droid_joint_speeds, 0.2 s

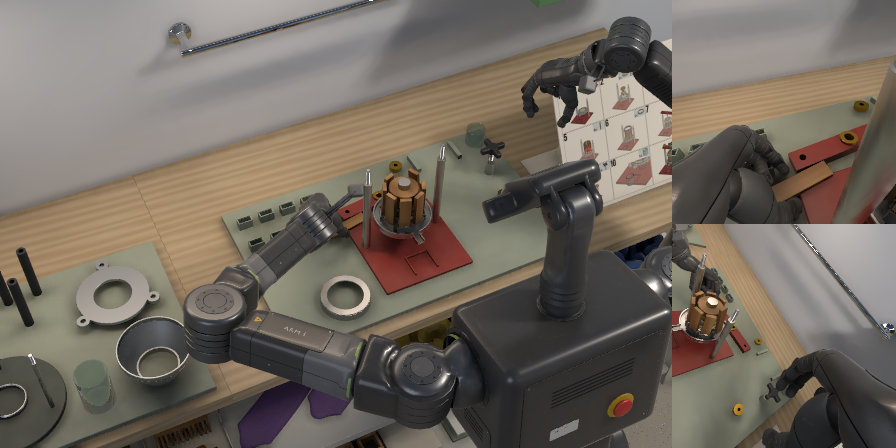R joints 108 63 -59 108 96 -90 18, 460 -260 283, 0 0 -100, 87 50 0, 43, tips 15 18 124, 23 76 125, 6 76 125, -9 40 66, -21 39 59. L joints 101 49 -104 106 54 -37 90, 575 111 38, 5 -51 -86, -100 -5 -2, 16, tips 15 -25 125, 15 -68 125, 6 -43 74, -10 -41 66, -21 -39 60. Torso joints 190. Base. Camera -571 635 1434, 61 -28 -74, -42 -91 -1

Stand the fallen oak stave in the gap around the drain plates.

[0.00, 0.00, 0.00, 0.00, 0.00, 0.00, 0.00, 0.55, 0.000, 0.000, 0.000, 0.000, 0.000, 0.000, 0.000, 0.000, 0.000, 0.000, 0.000, 0.000, 0.000, 0.000, 0.000, -0.07, 0.01, 0.00, -0.01, -0.08, 0.03, 0.03, 0.83, 0.000, 0.000, 0.000, 0.000, 0.000, 0.000, 0.000, 0.000, 0.000, 0.000, 0.000, 0.000, 0.000, 0.000, 0.000, 0.000, 0.000, 0.000, 0.00]
